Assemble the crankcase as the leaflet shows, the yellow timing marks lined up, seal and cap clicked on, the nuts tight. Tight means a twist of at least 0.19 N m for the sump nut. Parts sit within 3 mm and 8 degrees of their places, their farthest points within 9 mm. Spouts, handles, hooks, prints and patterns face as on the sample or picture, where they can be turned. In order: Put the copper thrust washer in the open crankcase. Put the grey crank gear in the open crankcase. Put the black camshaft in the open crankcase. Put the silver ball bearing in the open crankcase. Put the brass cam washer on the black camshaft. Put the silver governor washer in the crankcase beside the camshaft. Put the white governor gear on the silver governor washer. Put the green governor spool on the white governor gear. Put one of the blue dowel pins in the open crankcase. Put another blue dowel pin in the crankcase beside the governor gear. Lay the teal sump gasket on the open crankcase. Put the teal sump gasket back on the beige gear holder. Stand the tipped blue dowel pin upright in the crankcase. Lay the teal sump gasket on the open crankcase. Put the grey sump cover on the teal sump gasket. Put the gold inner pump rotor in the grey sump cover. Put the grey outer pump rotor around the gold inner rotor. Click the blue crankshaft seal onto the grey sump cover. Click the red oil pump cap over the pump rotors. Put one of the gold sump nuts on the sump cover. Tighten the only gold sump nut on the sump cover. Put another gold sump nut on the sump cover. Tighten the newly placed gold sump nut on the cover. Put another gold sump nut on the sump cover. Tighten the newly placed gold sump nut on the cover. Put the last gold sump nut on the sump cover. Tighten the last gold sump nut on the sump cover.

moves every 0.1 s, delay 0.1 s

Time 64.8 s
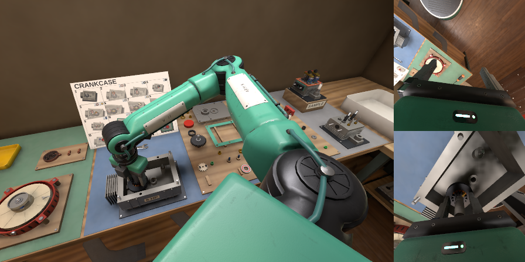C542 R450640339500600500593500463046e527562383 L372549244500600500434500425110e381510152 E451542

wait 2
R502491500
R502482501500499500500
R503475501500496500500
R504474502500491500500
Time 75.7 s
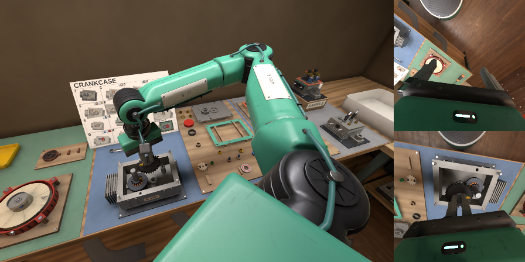C542 R462618342501600500420501441011e544553383 L372548244500600500434500425110e381510152 E451542

hold
hold
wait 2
R501499501
hold
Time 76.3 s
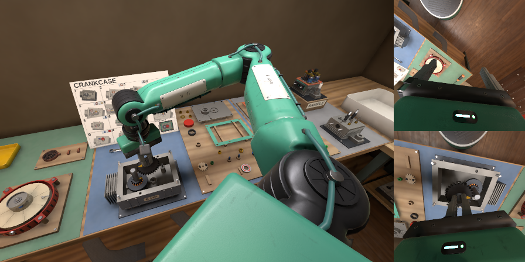C542 R462619342501600500420501440011e544553383 L372548244500600500434500425110e381510152 E451542

hold
hold
R501499499
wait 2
R501503499
R501509499
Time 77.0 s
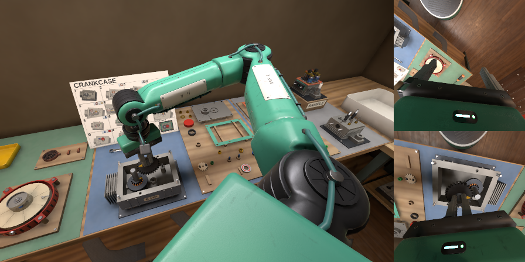C542 R462619343501600500420501440011e544553383 L372548244500600500434500425110e381510152 E451542

R501516499
R501519499
R501521499501500501500
R501520499
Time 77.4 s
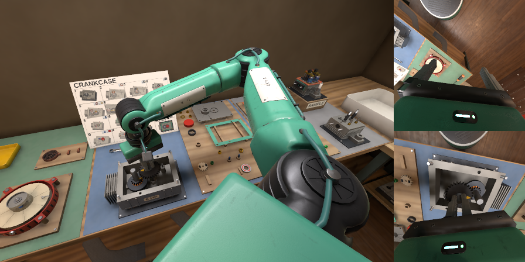C542 R462627342501600500420501440011e543557384 L372548244500600500434500425110e381510152 E451542

R501516499
R501510500
R501506500
R501505500
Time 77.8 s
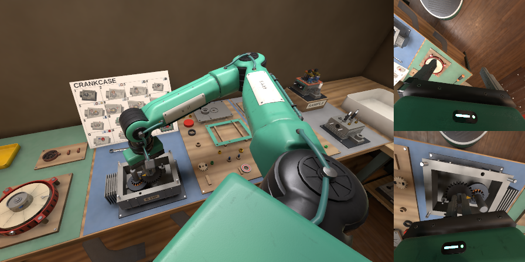C542 R462633342500600501420501440011e543560384 L372548244500600500434500425110e381510152 E451542

hold
hold
hold
R501501499
R501504499
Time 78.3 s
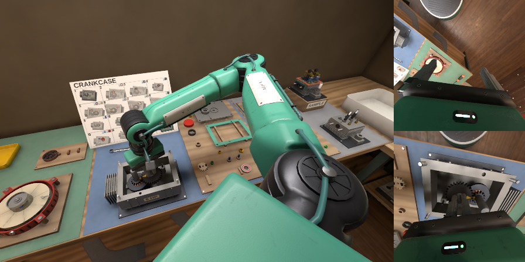C542 R462634342500600501420501440011e543560384 L372548244500600500434500425110e381510152 E451542

R501505499
R501503499
R501501499
hold
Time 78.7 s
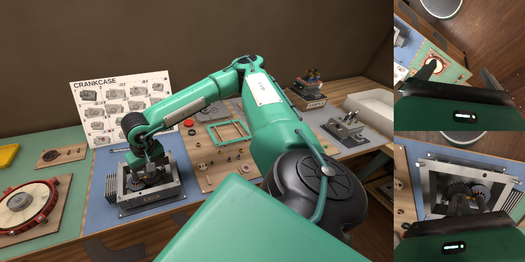C542 R462636342500600501420501440011e543561384 L372548244500600500434500425110e381510152 E451542

hold
R501501499499500500540
R501501499500500500540
R501501500500500500537
hold
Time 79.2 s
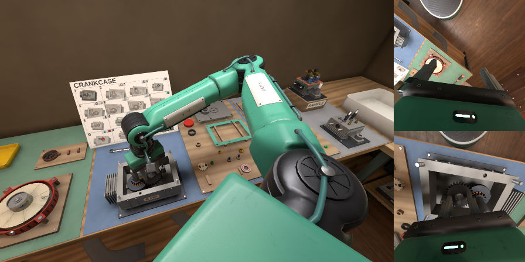C542 R462636342500600501420501440052e543561384 L372548244500600500434500425110e381510152 E451542

hold
R501499499
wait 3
R501491500
R502482500
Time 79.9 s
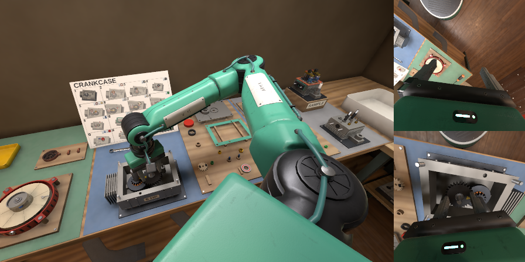C542 R462636342500600500420500440052e543561384 L372548244500600500434500425110e381510152 E451542

R506474500500503500500e506487499
R512473501500507500500e514486499
R521479503500512500500
R529489505500515500500
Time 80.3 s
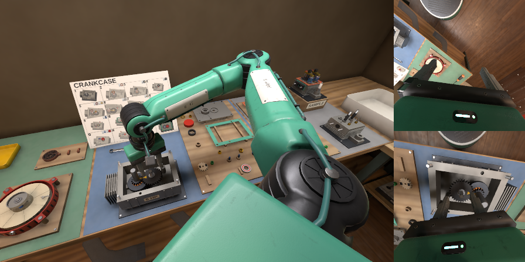C542 R464627343500600500417500444052e546557384 L372548244500600500434500425110e381510152 E451542

R534498507500518500500
R536504507500519500500
R537507507500519500500
R536508506500519500500
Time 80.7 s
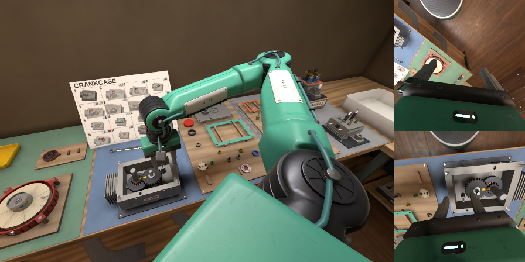C542 R479626346500600500405500469052e566559380 L372548244500600500434500425110e381510152 E451542

R536509506500519500500
R536509507500519499500
R536509507500519499500
R536509506500519500500
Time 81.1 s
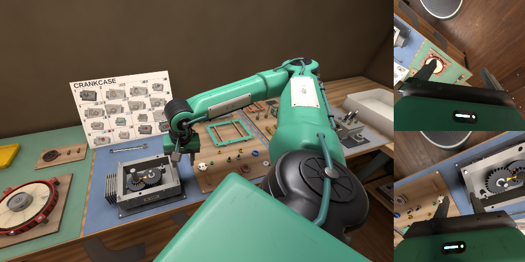C542 R492629348500600500400500493052e580561376 L372548244500600500434500425110e381510152 E451542

R536510506500519500500
R536510506500519500500
R535509506500519500500
R535509507501519500500
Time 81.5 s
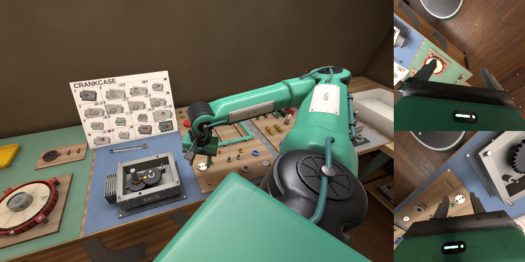C542 R509634351500600500403500524052e602564362 L372548244500600500434500425110e380510152 E451542

R536509506501519500500
R536509506500519500500e534503466
R536509506500519500500e532503465
R536509507500519500500e529503464
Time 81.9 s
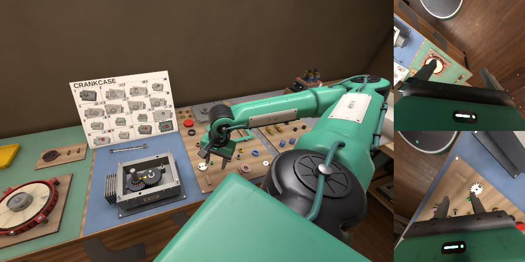C542 R524638354500600500413500550052e616564348 L372548244500600500434500425110e380510152 E451542

R536509507500519499500e526501466
R535509506500519499500e524501466
R535509506500519500500
R535509507501519500500
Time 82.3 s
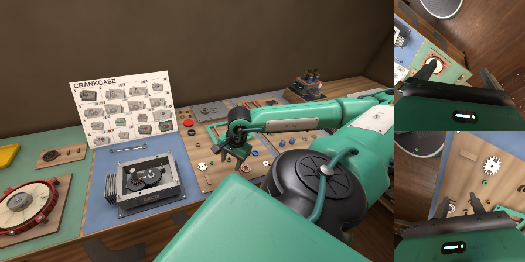C542 R538642357500600500431500572052e627565333 L372548244500600500434500425110e380510152 E451542

R535509506500518500500
R532508505500517500500e513499471
R523505504500512500500e509501479
R513503502501507500500e505501488
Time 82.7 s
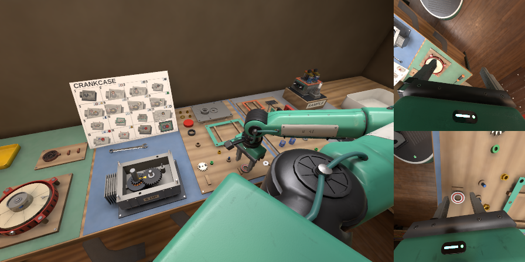C542 R551646359500600500449500586052e632564322 L372548244500600500434500425110e380510153 E451542

R506501501e501502495
R502500500500501499500e500500501
Re499500503
hold
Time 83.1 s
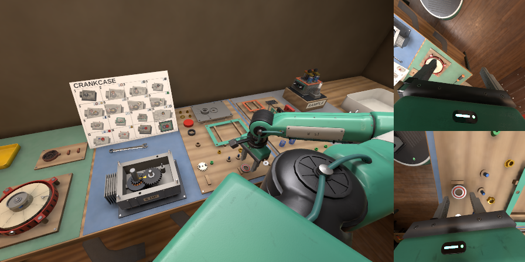C542 R554647360500600500455500589052e633565320 L372548244500600500434500425110e380510153 E451542

hold
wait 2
R500499498
hold
R500499499
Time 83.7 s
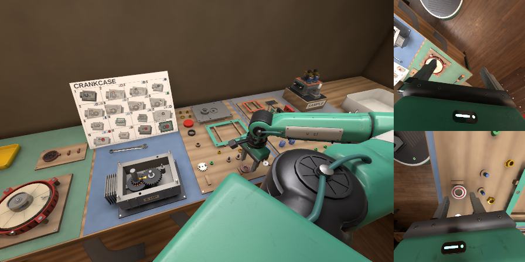C542 R554647360501600500455500589052e633565319 L372548244500600500434500425110e380510153 E451542

hold
hold
R500499499
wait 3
R498506498
R496512497500500501500
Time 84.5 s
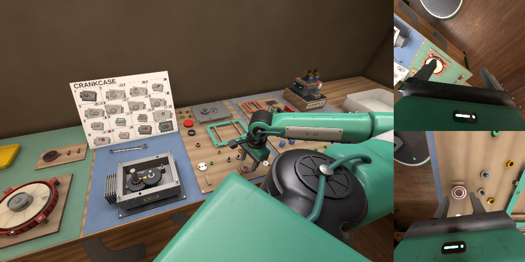C542 R554648360501600500455500589052e633565320 L372548244500600500434500425110e380510153 E451542

R496513497
R499510498
R500505499
hold
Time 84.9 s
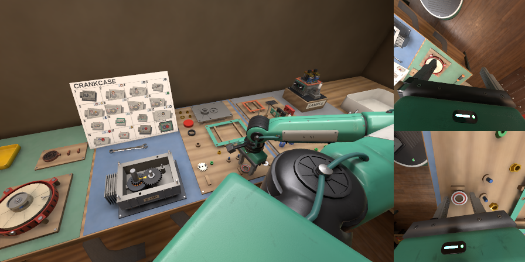C542 R553652359500600500455500589052e632565322 L372548244500600500434500425110e380510152 E451542

hold
R501499499500500500460
R501499499500500500460
R500499499500500500460
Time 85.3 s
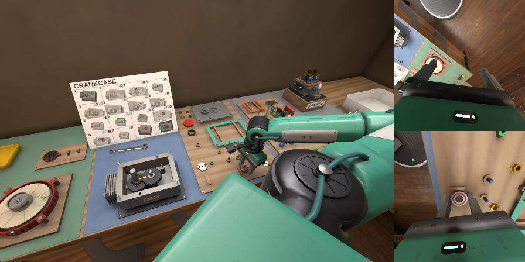C542 R553653359500600500455500589038e632565323 L372548244500600500434500425110e380510153 E451542

R500499499
hold
hold
R499491499500502500500
R496482498500504500500e500503498
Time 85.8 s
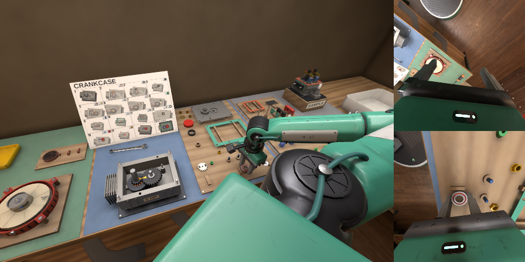C542 R553652359500600500455500589038e632565323 L372548244500600500434500425110e380510153 E451542

R490471497500509500500e502504498
R484464495500514500500e498507504
R473465493500518500500
R463472492500519500500
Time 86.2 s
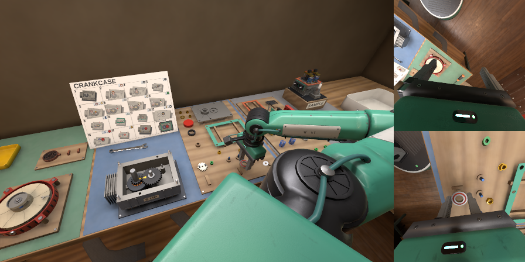C542 R547640358500600500469500595038e631567325 L372548244500600500434500425110e380510153 E451542

R456479491500519500500
R454484491500520500500
R453487490500520500500
R453489489500519501500
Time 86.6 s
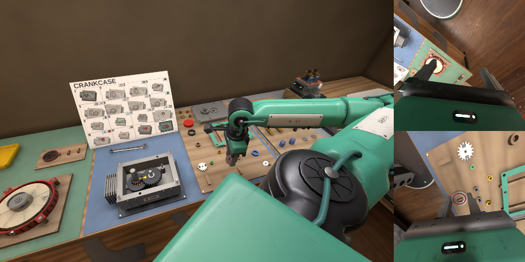C542 R529632355500600500497500600038e618566346 L372548244500600500434500425110e380510152 E451542

R453490488500519501500
R453490488500520500500
R453490489500520500500
R452489489500520501500
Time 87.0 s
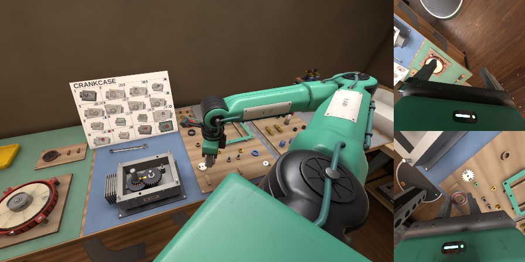C542 R512628351500600500522500598038e603563361 L372548244500600500434500425110e380510152 E451542

R452489489500520501500e441486533
R453489488500520500500e440485530
R453489489500520500500e439487524
R453490489500519500500e439488519
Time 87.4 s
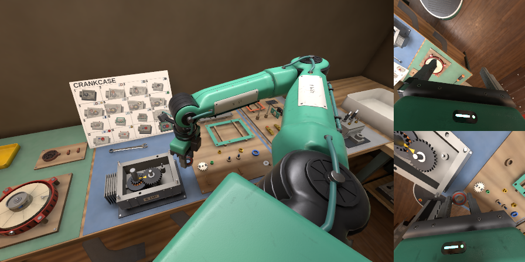C542 R489623347501600500551499586038e573557378 L372548244500600500434500425110e381510152 E451542

R453490490500519501500
R453490489500520501500
R453493489500520501500
R453496489500519500500
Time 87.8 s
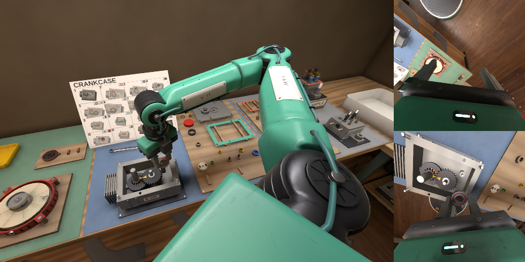C542 R469619343501600500574499568038e549553383 L372547244500600500434500425110e381510152 E451542

R457500490500517500500
R463502491500515501500
R475503494500511501500
R487503497500507501500
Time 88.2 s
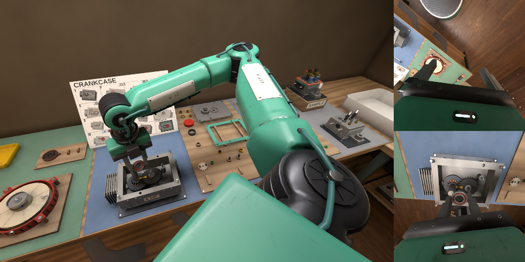C542 R452620339501600500587499549038e532552383 L372548244500600500434500425110e381510152 E451542

R495502499
hold
hold
hold
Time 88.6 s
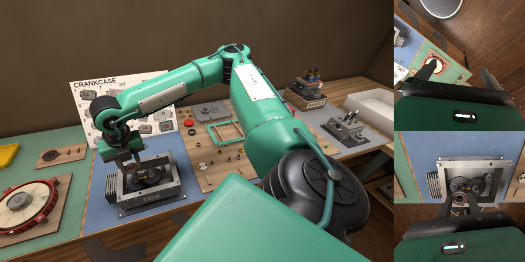C542 R449621339500600500589500545038e530553383 L372548243500600500434500425110e381510152 E451542

hold
hold
R502499500
hold
R502499500
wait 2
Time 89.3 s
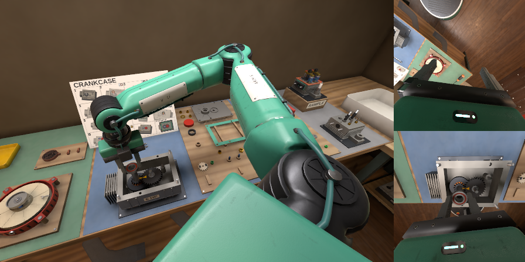C542 R450621339500600500589500545038e530553383 L372548244500600500434500425110e381510152 E451542

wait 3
R501502500
R501505500
R501506500
R501505500
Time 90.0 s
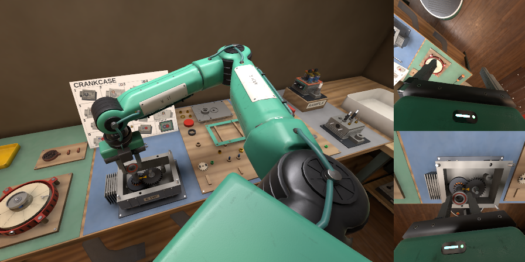C542 R450622339500600500589500545038e530554383 L372548244500600500434500425110e381510152 E451542

Re497497499
hold
R501500500
hold
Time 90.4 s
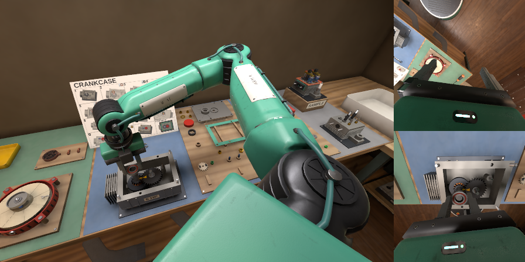C542 R449623339500600500589500545038e530553383 L372548244500600500434500425110e381510152 E451542

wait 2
R501503500
R501506500
R501508500
R501509500
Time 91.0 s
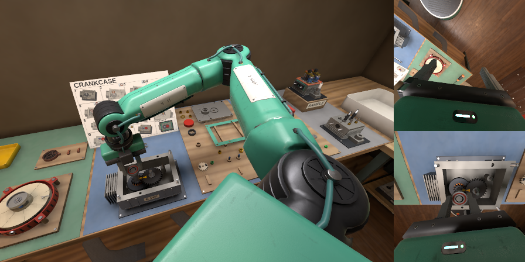C542 R449625339500600500589500545038e530554383 L372548244500600500434500425110e381510152 E451542

R501509500
R501509500
R501508500
R501508500
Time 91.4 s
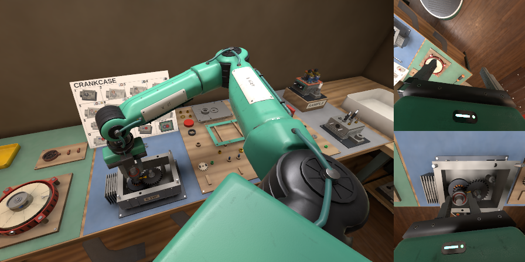C542 R449629339500600500589500545038e529556383 L372548244500600500434500425110e381510152 E451542

R501508500
R501509500
R501508500
R501506500
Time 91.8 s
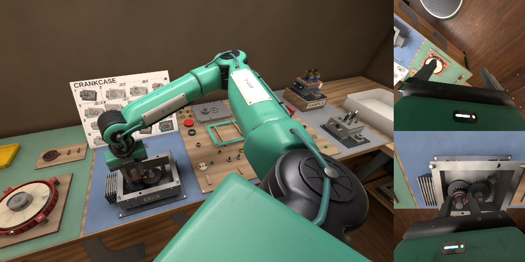C542 R449632339500600500589500545038e529558383 L372548244500600500434500425110e381510152 E451542

R501503500
hold
hold
R501503500500500500510
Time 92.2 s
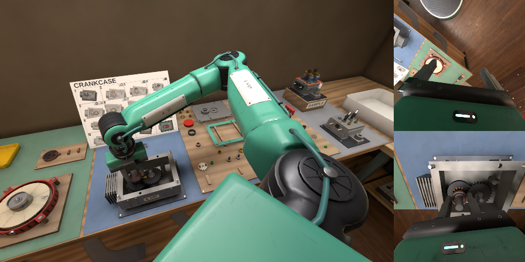C542 R449633339500600500589500545038e528558383 L372548244500600500434500425110e381510152 E451542

R501503500500500500508
hold
hold
R502496499
